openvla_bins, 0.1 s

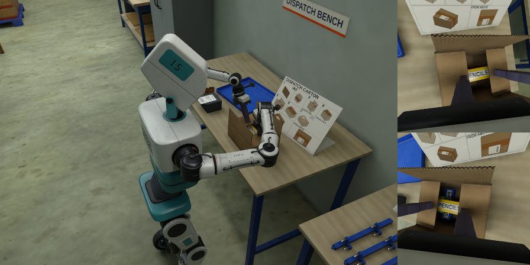R 336 6 1682, 7 48 88, 38 80 -46, 0. L 284 -70 1775, 33 86 40, 36 28 -89, 0. Base. Camera 2074, -3 -77 -64

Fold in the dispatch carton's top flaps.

127 121 122 128 128 128 2 128 122 123 128 128 128 0 128 128 128
